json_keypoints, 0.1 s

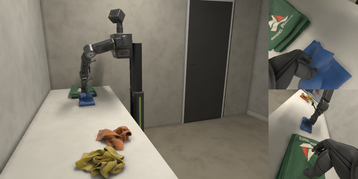R 366 -378 1041, -7 -12 -99, 47 87 -14, 52, tips 12 7 104, 18 72 105, 3 72 105, -11 72 103, -23 74 92. L 421 41 890, 0 61 -79, 1 79 61, 3, tips 14 -36 102, 17 -52 105, 4 -52 105, -11 -47 103, -24 -48 92. Base. Camera 478 1874 1372, -28 -93 -24, -96 29 -2
{"right": {"points": [374.2, -363.8, 1160.2, 348.7, -409.9, 1046.5, 382.9, -347.0, 1036.3], "thumb": [12.4, 6.6, 104.4], "index": [17.7, 71.6, 105.2], "middle": [3.1, 71.5, 105.2], "ring": [-10.7, 72.2, 102.5], "little": [-23.3, 73.8, 91.9]}, "left": {"points": [420.7, -32.3, 985.3, 420.7, 50.2, 897.4, 420.5, 31.7, 883.1], "thumb": [14.3, -36.2, 102.0], "index": [17.5, -52.1, 105.2], "middle": [4.3, -52.3, 104.8], "ring": [-10.7, -47.3, 102.6], "little": [-23.6, -48.0, 92.0]}, "base": [0.0, 0.0, 0.000]}

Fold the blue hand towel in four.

{"right": {"points": [374.1, -363.4, 1160.4, 348.5, -409.6, 1046.7, 382.9, -346.2, 1036.5], "thumb": [12.4, 6.2, 104.4], "index": [17.7, 71.8, 105.2], "middle": [3.2, 71.0, 105.3], "ring": [-10.7, 72.4, 102.5], "little": [-23.2, 73.3, 91.3]}, "left": {"points": [420.8, -65.7, 949.7, 421.4, 28.2, 874.3, 421.3, 14.4, 859.8], "thumb": [18.2, -66.8, 81.6], "index": [16.4, -29.4, 95.2], "middle": [4.3, -41.0, 99.8], "ring": [-10.5, -46.3, 102.2], "little": [-23.6, -48.4, 92.1]}, "base": [0.0, 0.2, 0.000]}
